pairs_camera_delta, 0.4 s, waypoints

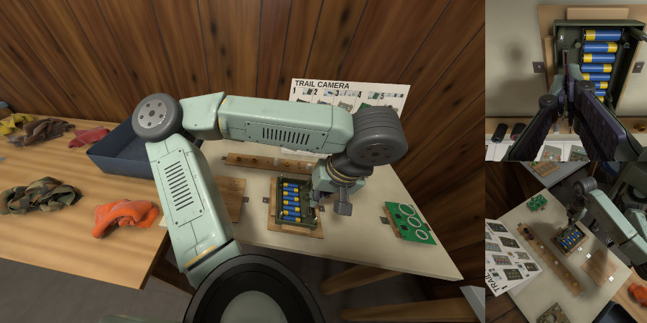R 204 102 448, 3 57 82, -99 -12 12, 1. Base. Camera 490, 0 -70 -71

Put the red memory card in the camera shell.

position x=+0 y=+20 z=+12 rotation rx=+0.1 ry=+0.0 rz=+0.0 grip=-1 | base forward=+0 left=+0 turn_left=+0.0
